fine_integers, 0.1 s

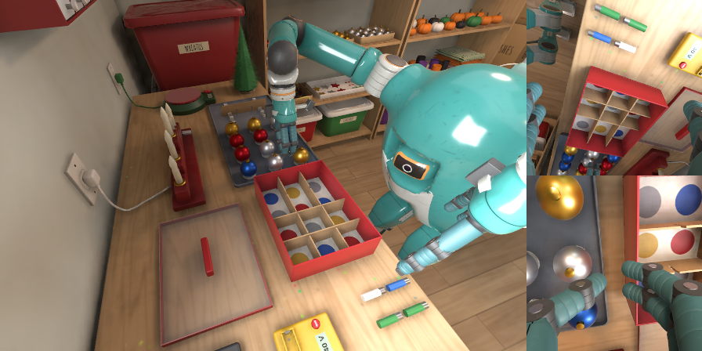R 447 -143 115, 1 13 -99, 0 99 13, 14, tips 0 -16 146, 12 15 147, -12 15 147. L 370 252 221, 9 -25 -96, 95 33 1, 126, tips 0 75 145, 12 -74 147, -12 -74 147. Base. Camera 655 364 534, -20 -70 -69, -95 30 -4
44734,-14268,11464,-52,31273,2085,1382,0,-1589,14553,1151,1500,14699,-1152,1505,14690,36990,25156,22139,16913,23715,-2177,12610,0,7514,14544,1151,-7406,14654,-1152,-7406,14654,0,0,0

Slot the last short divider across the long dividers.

44922,-19610,11364,-52,31273,2085,1389,0,-1601,14552,1152,1506,14723,-1152,1510,14717,36984,25135,22094,16926,23735,-2169,12610,0,7514,14544,1152,-7406,14654,-1151,-7406,14654,0,5,-1
